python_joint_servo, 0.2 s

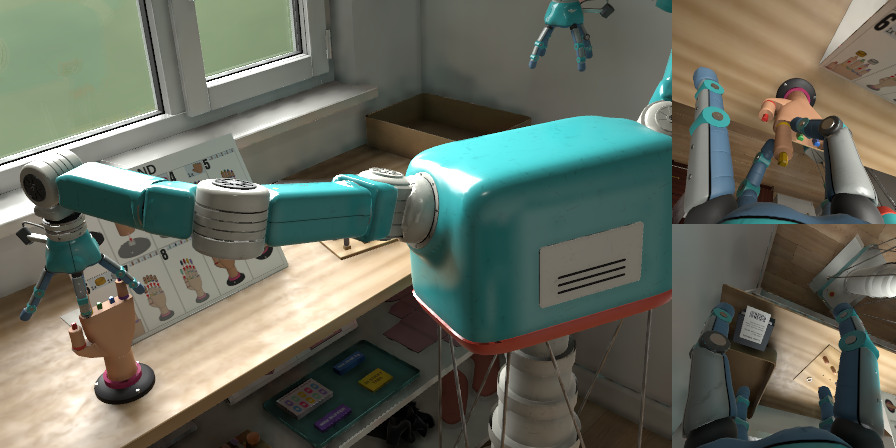R joints 130 78 -93 92 -57 105 131, 437 -324 328, 0 0 -100, 0 100 0, 126, tips 0 -73 123, 72 0 123, 0 72 123, -72 0 123. L joints 88 140 -93 82 -72 92 -39, 132 751 178, 1 1 -100, 100 2 1, 24, tips 0 19 122, 86 0 116, 0 -18 122, -85 0 117. Torso joints 298. Base. Camera -936 692 797, 84 -28 -46, -35 -93 -7
right.servo_j([2.263, 1.362, -1.627, 1.601, -0.998, 1.832, 2.293])
right.gripper.move(0.126)
right.move_thumb(0.000, -0.073, 0.123)
right.move_index(0.072, 0.000, 0.123)
right.move_middle(0.000, 0.072, 0.123)
right.move_ring(-0.072, 0.000, 0.123)
left.servo_j([1.540, 2.443, -1.622, 1.432, -1.253, 1.599, -0.684])
left.gripper.move(0.024)
left.move_thumb(0.000, 0.019, 0.122)
left.move_index(0.086, 0.000, 0.116)
left.move_middle(0.000, -0.018, 0.122)
left.move_ring(-0.085, 0.000, 0.117)
torso.move(0.298)
base.move(0.000, 0.000, 0.000)

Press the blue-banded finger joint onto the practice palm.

left.servo_j([1.536, 2.441, -1.609, 1.427, -1.252, 1.610, -0.685])
left.gripper.move(0.027)
left.move_thumb(0.000, 0.020, 0.123)
left.move_index(0.092, 0.000, 0.112)
left.move_middle(0.000, -0.020, 0.123)
left.move_ring(-0.093, 0.000, 0.111)
